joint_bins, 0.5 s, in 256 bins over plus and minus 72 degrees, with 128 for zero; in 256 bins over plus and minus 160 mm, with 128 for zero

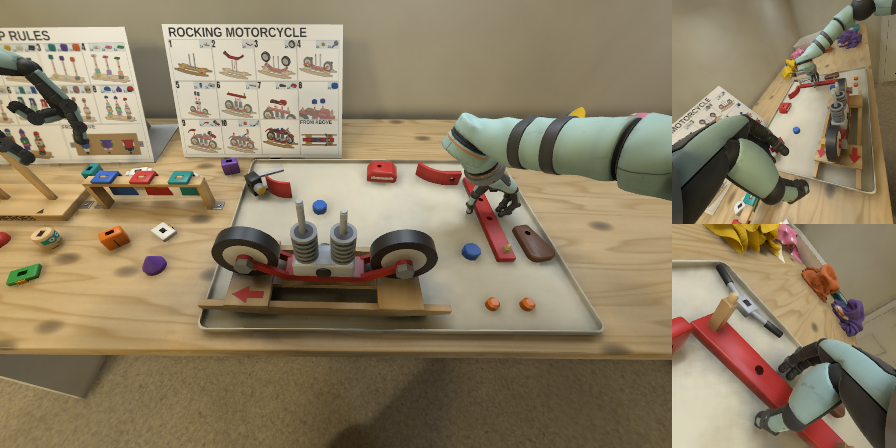R joints 111 49 -111 66 -129 106 -84, 663 -318 18, 0 0 -100, -1 -100 0, 51, tips 12 7 104, 18 71 105, 3 71 105. L joints 103 99 -62 96 164 -92 15, 499 299 285, -25 -24 -94, -71 71 0, 22, tips 13 -15 104, 12 -63 105, 6 -36 62. Torso joints 115. Base. Head 0 31. Camera 246 1 450, 66 0 -76, 0 -100 0

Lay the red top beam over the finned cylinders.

128 128 128 127 128 128 128 40 130 148 127 129 113 126 128 114 125 128 128 128 128 128 128 128 72 128 128 128 128 128 128 128 128 128 128 128 128 128 128 128
